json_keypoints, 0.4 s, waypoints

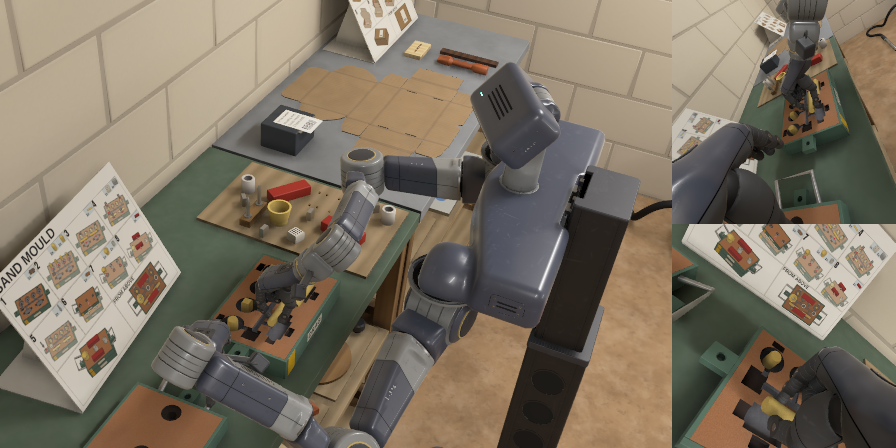R 416 164 952, 0 0 -100, 100 1 0, 5, tips 15 33 124, 16 61 125, 6 45 63, -10 43 56, -22 42 51. L 391 424 1063, 6 -16 -98, -34 92 -17, 96, tips 15 12 123, 21 -106 124, 4 -106 125, -13 -107 122, -28 -104 102. Base. Camera -111 1221 2109, 29 -74 -61, -91 -41 7
{"right": {"points": [415.9, 163.5, 1071.6, 403.6, 163.5, 951.6, 428.3, 163.8, 951.6], "thumb": [15.4, 33.1, 123.8], "index": [15.9, 60.6, 125.1], "middle": [6.4, 44.9, 62.6], "ring": [-10.1, 43.2, 55.7], "little": [-22.1, 41.5, 50.6]}, "left": {"points": [383.9, 443.4, 1180.9, 370.7, 477.2, 1052.6, 410.3, 370.1, 1072.8], "thumb": [15.0, 12.0, 123.1], "index": [21.1, -105.7, 124.2], "middle": [4.0, -106.2, 125.3], "ring": [-12.5, -106.9, 121.5], "little": [-28.1, -104.4, 102.2]}, "base": [0.0, 0.0, 0.000]}

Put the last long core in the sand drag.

{"right": {"points": [410.1, 183.3, 1055.1, 400.4, 183.8, 935.1, 420.4, 184.1, 935.2], "thumb": [16.2, 42.6, 120.8], "index": [17.4, 50.4, 121.7], "middle": [6.4, 44.9, 62.5], "ring": [-10.4, 42.6, 55.9], "little": [-21.8, 41.5, 50.5]}, "left": {"points": [384.0, 442.8, 1181.0, 370.8, 476.7, 1052.8, 410.5, 369.5, 1072.9]}, "base": [-0.1, 0.0, 0.000]}
